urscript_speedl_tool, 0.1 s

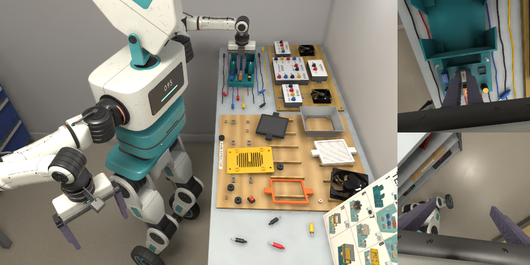R -307 763 446, 0 100 0, -79 0 -61, 128. L 159 942 1415, 0 100 0, 99 0 -15, 11. Base. Camera 993, -4 69 72, 100 6 0

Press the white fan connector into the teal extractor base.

speedl(in_tool([0.000, 0.000, 0.000, 0.00, 0.00, 0.00]), a=5) # right
rq_move(0) # right
speedl(in_tool([0.000, 0.000, 0.000, 0.00, 0.00, 0.00]), a=5) # left
rq_move(212) # left
set_base([0.000, 0.000, 0.00])
